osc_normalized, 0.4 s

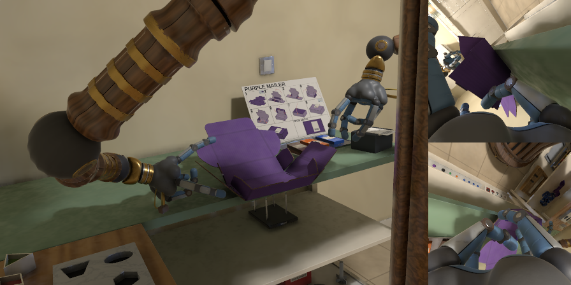R 470 -276 992, -2 38 -92, 22 90 37, 24, tips 0 34 122, 8 0 178, 0 78 185, -47 0 179. L 598 195 896, -3 -92 -40, -12 40 -91, 87, tips 0 -34 120, 139 0 161, 0 -140 160, -140 0 161. Base. Camera -370 563 1299, 89 -38 -25, -41 -91 -9

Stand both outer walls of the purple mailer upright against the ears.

[0.072, -0.031, -0.054, 0.077, -0.118, 0.154, 0.98, 0.000, 0.000, 0.000, 0.000, 0.000, 0.000, 0.000, -0.097, -0.013, 0.000, 0.000, 0.000, 0.000, 0.000, 0.000, 0.000, 0.000, 0.000, 0.11, 0.000, 0.000, 0.000, 0.000, 0.000, 0.000, 0.000, 0.000, 0.000, 0.000, 0.000, 0.000, 0.000, 0.000, 0.000]
